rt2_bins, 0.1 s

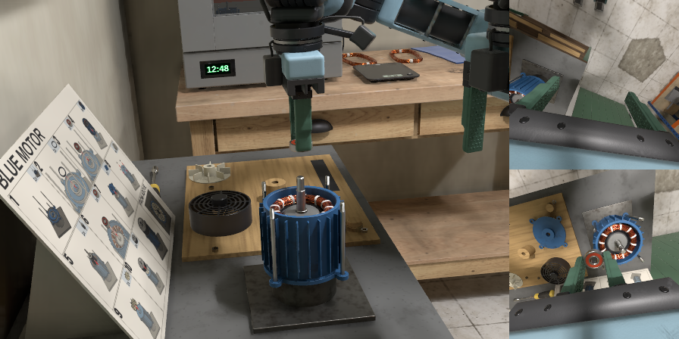R 561 -110 217, 0 0 -100, 20 98 0, 31. L 430 144 251, 0 0 -100, 0 100 0, 110. Base. Camera 837 624 479, -25 -90 -36, -95 29 -6

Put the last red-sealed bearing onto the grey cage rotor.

0 133 139 127 128 128 128 194 128 128 128 128 128 128 0 128 128 128
